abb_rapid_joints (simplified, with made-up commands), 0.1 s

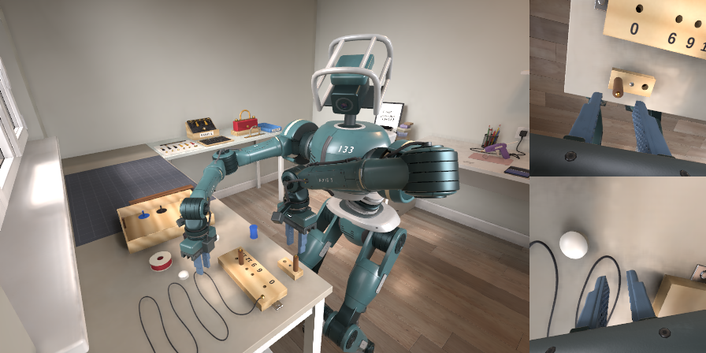R joints 82 18 -90 65 -95 85 -69, 566 -102 26, 0 0 -100, -90 -44 0, 22. L joints 116 30 -113 121 106 -71 84, 350 84 118, -1 0 -100, 0 -100 0, 38. Torso joints 287. Base. Camera 789 539 604, -55 -74 -39, -80 60 -3
T_ROB_R: MoveAbsJ [82.4,18.3,-89.9,65.2,-95.5,84.8,-68.9], v10, fine, tool0;
T_ROB_R: g_MoveTo 22.4;
T_ROB_L: MoveAbsJ [116.2,29.5,-112.9,121.0,105.8,-71.2,84.0], v10, fine, tool0;
T_ROB_L: g_MoveTo 37.7;
Set_torso [287.4];
Set_base [0.0,0.0,0.0];

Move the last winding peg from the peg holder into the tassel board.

T_ROB_R: MoveAbsJ [82.4,18.4,-89.9,65.2,-95.5,84.7,-68.9], v10, fine, tool0;
T_ROB_L: MoveAbsJ [116.1,29.0,-114.2,121.0,105.2,-69.9,84.2], v60, fine, tool0;
Set_torso [288.4];
Set_base [-0.2,-0.2,0.0];
